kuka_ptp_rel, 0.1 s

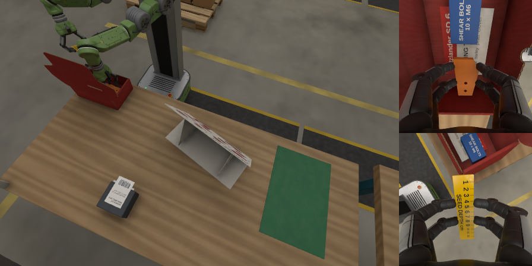R joints 11 -30 96 49 65 -131 70, 508 -204 936, 22 26 -94, 88 -46 8, 26, tips 19 -22 130, 18 20 130, -18 21 130, -18 -20 130. L joints -16 32 41 27 43 -124 58, 629 45 864, 0 1 -100, -100 1 0, 37, tips 19 26 146, 18 -27 146, -18 -24 146, -18 28 145. Torso joints 669. Base. Camera 1125 724 1716, -44 -12 -89, -35 94 4

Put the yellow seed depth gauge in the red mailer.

R: GRIP(11.4)
L: PTP_REL {A1 0.08, A2 1.17, A3 -2.00, A4 -0.66, A5 -0.70, A6 1.60, A7 -0.98}
L: GRIP(22.5)
